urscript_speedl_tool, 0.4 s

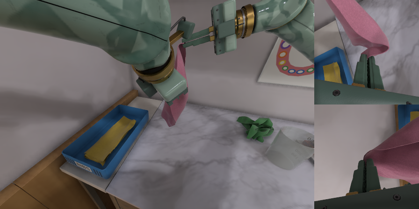R 88 25 390, -91 32 27, 30 95 -11, 3. L 32 144 283, 27 74 61, 56 40 -73, 2. Base. Head -25 32. Camera 424, 0 53 85, 100 0 0

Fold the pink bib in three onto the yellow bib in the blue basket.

speedl(in_tool([0.028, -0.001, 0.058, -0.06, 0.39, 0.14]), a=5) # right
rq_move(246) # right
speedl(in_tool([-0.021, -0.054, -0.060, 0.46, -0.43, 0.03]), a=5) # left
rq_move(248) # left
set_base([0.000, 0.000, 0.000])
set_head([0.00, 0.00])
